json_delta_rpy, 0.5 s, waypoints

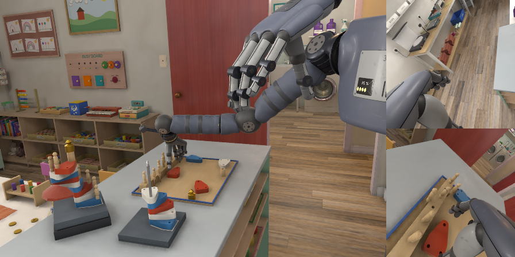R 468 -639 64, 0 0 -100, -59 -81 0, 89, tips 15 -5 124, 24 99 126, 6 99 126, -10 40 66, -21 39 60. L 520 178 465, 0 0 -100, -100 0 0, 96, tips 15 12 123, 21 -106 124, 4 -106 125, -13 -107 122, -28 -104 102. Base. Camera 760 546 541, -30 -92 -26, -95 32 -5

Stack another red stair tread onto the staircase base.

{"right": {"position": {"x": 0.8, "y": -0.8, "z": -27.1}, "rotation": {"roll": -0.1, "pitch": -0.1, "yaw": -0.2}, "grip": 0.92, "thumb": {"thumb_x": 0.0, "thumb_y": 2.0, "thumb_z": 0.0}, "index": {"index_x": 0.0, "index_y": -1.4, "index_z": 0.0}, "middle": {"middle_x": 0.0, "middle_y": -1.4, "middle_z": 0.0}, "ring": {"ring_x": 0.0, "ring_y": -0.1, "ring_z": -0.1}, "little": {"little_x": 0.2, "little_y": 0.0, "little_z": 0.1}}, "left": {"position": {"x": -0.5, "y": 0.3, "z": 0.2}, "rotation": {"roll": 0.0, "pitch": -0.1, "yaw": 0.0}}}
